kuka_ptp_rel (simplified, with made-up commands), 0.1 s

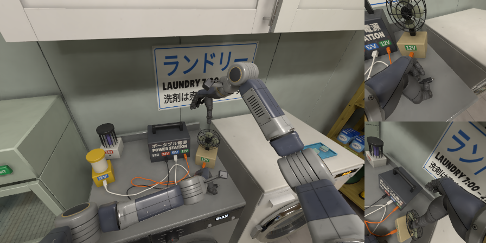R joints 21 80 -42 59 61 -81 0, 670 -126 1119, 1 16 -99, 89 45 9, 96, tips 15 -10 123, 21 103 125, 4 103 125, -13 104 122, -27 99 105. L joints 2 52 -81 78 16 -55 97, 508 -172 858, 2 -53 -85, -100 -3 0, 12, tips 17 -28 106, 17 -66 108, 6 -43 74, -10 -40 66, -21 -39 59. Torso joints 585. Base. Camera 123 -8 1464, 82 -6 -57, -8 -100 0

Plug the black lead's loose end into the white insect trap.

L: PTP_REL {A1 -0.15, A2 -0.43, A3 -0.06, A4 -0.49, A5 -0.48, A6 0.49, A7 0.15}
L: GRIP(12.0)
